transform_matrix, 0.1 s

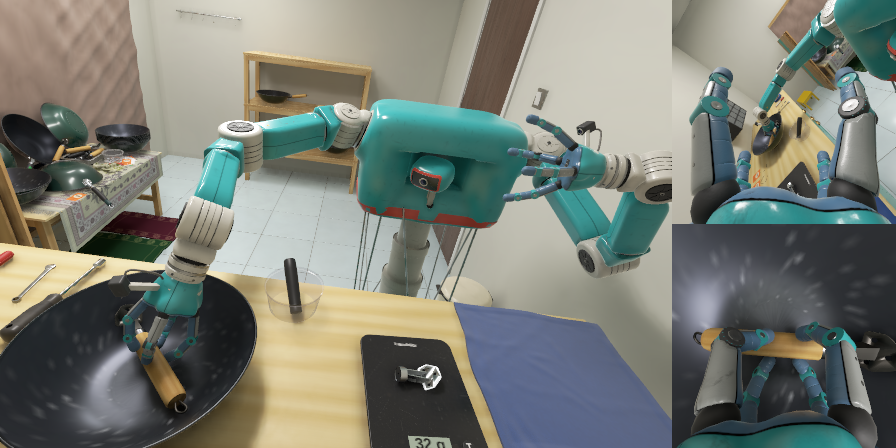R 647 -521 41, 42 -27 -87, -91 -17 -38, 33, tips 0 -23 122, 26 0 123, 0 23 122, -24 0 123. L 379 55 338, -23 -97 -7, -97 23 -4, 126, tips 0 73 123, 73 0 123, 0 -73 123, -73 0 123. Camera 1000 -269 498, -88 1 -48, -6 99 12
right matrix: 0.044 -0.908 0.416 0.647 -0.947 -0.171 -0.273 -0.521 0.319 -0.382 -0.867 0.041; gripper: 0.033; thumb: 0.000 -0.023 0.122; index: 0.026 0.000 0.123; middle: 0.000 0.023 0.122; ring: -0.024 0.000 0.123
left matrix: -0.054 -0.972 -0.230 0.379 -0.059 0.233 -0.971 0.055 0.997 -0.039 -0.070 0.338; gripper: 0.126; thumb: 0.000 0.073 0.123; index: 0.073 0.000 0.123; middle: 0.000 -0.073 0.123; ring: -0.073 0.000 0.123

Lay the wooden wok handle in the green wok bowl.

right matrix: 0.041 -0.908 0.418 0.647 -0.947 -0.169 -0.273 -0.521 0.318 -0.385 -0.866 0.033; gripper: 0.018; thumb: 0.000 -0.020 0.121; index: 0.019 0.000 0.121; middle: 0.000 0.018 0.121; ring: -0.017 0.000 0.121
left matrix: -0.055 -0.972 -0.230 0.378 -0.058 0.233 -0.971 0.055 0.997 -0.040 -0.070 0.338
